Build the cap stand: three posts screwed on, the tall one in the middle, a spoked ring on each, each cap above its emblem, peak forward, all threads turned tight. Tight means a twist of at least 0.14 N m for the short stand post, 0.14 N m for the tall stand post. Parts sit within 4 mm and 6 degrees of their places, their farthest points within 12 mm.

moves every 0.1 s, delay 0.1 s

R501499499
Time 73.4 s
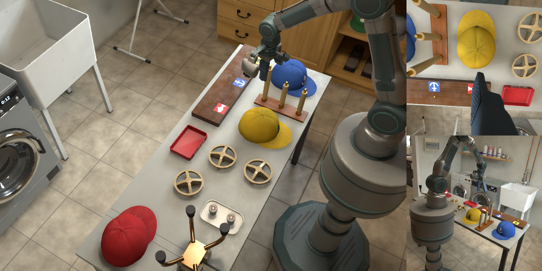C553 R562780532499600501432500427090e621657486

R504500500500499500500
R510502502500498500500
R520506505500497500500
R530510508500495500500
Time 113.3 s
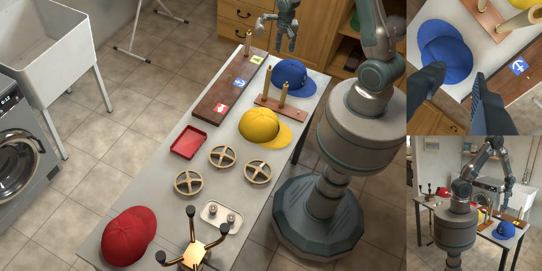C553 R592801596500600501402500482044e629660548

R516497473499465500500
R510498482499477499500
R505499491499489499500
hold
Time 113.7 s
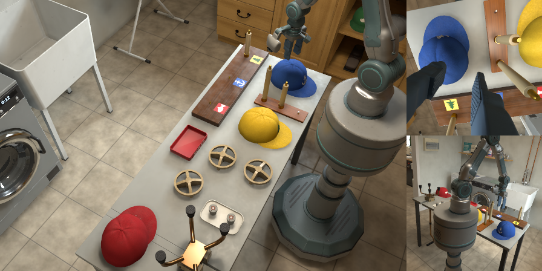C553 R598800585500600501420500440044e632657544

hold
R501499499500500500500 B499501500
B495508500
B488521500
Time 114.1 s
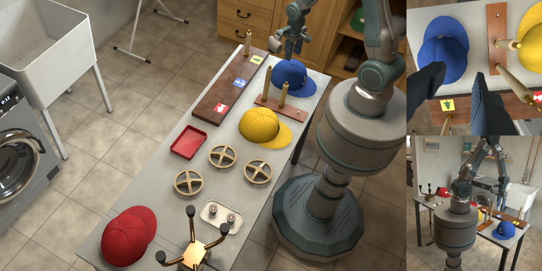C553 R598800585500600500421500439044e632657542

B481535500
B476544500
B475545500
B478539500
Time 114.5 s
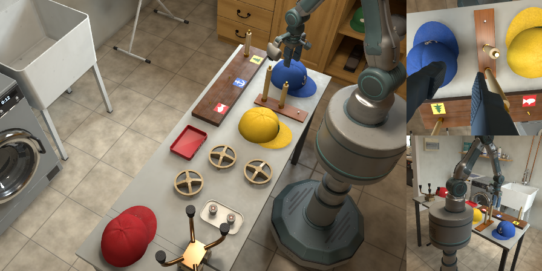C553 R594800568500600500421500439044e627657524

B484528500
hold
hold
hold
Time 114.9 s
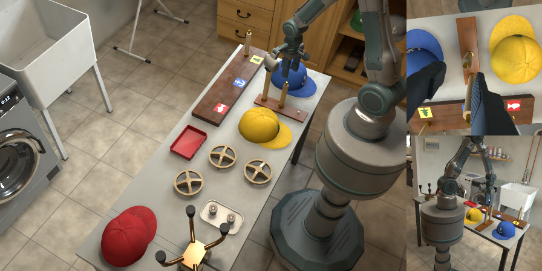C553 R591800557501600501421501439043e625658517

hold
hold
hold
hold
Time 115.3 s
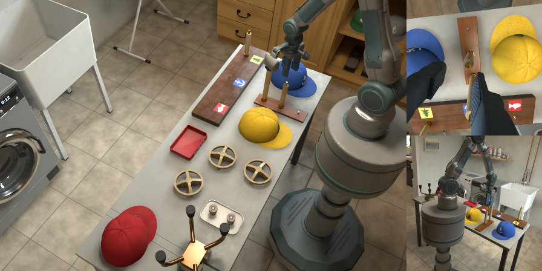C553 R592800558500600500421500439044e626657517

hold
R501503499
R501508499
R501515500
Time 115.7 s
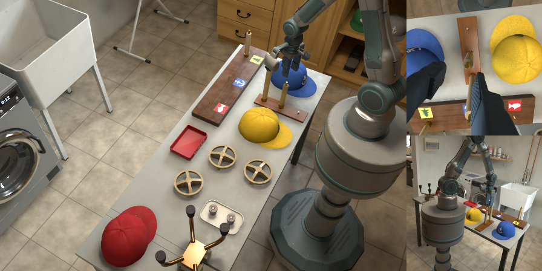C553 R592801558500600500421500439044e625658518

R500518500
R500516500
R500510499
R501504499
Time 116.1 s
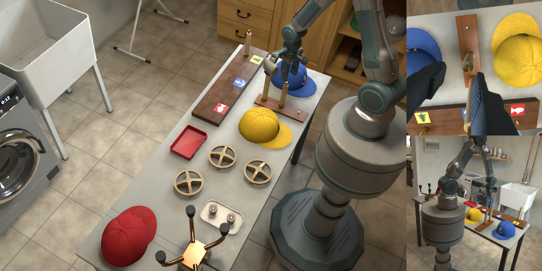C553 R591808559501600500421500439044e621662522

hold
hold
hold
R501504499
R501511499500501501500
